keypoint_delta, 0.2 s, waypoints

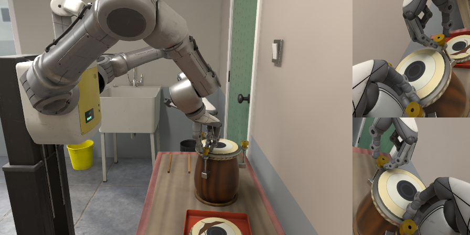R 97 351 825, 0 100 0, 77 0 64, 21, tips 16 32 134, 26 69 135, 7 70 135, -11 46 60. L 109 359 994, 0 100 0, -69 0 72, 21, tips 15 -32 134, 26 -68 135, 7 -70 134, -11 -47 60. Base. Camera 595, 0 28 96, 100 1 0

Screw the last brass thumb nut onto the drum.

R500503499510499510487499490t497507498i499497499m500497499r500499501 L500500500510499489490499511t501490497i499507498m500503499r500500500 B500500500
